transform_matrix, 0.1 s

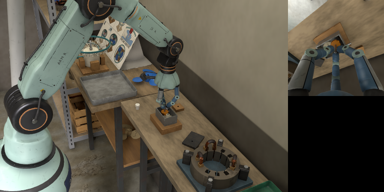R 446 162 945, 0 0 -100, 73 68 0, 9, tips 0 -14 146, 10 5 147, -11 6 147. Base. Camera 143 -825 1659, 18 81 -55, 98 -20 2
matrix: -0.678 0.735 -0.003 0.446 0.735 0.678 0.000 0.162 0.002 -0.003 -1.000 0.945; gripper: 0.009; thumb: 0.000 -0.014 0.146; index: 0.010 0.005 0.147; middle: -0.011 0.006 0.147
base: 0.000 0.000 0.000

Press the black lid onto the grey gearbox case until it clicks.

matrix: -0.678 0.735 -0.004 0.446 0.735 0.678 0.000 0.162 0.002 -0.003 -1.000 0.964; gripper: 0.052; thumb: 0.000 -0.035 0.146; index: 0.034 0.019 0.147; middle: -0.034 0.019 0.147
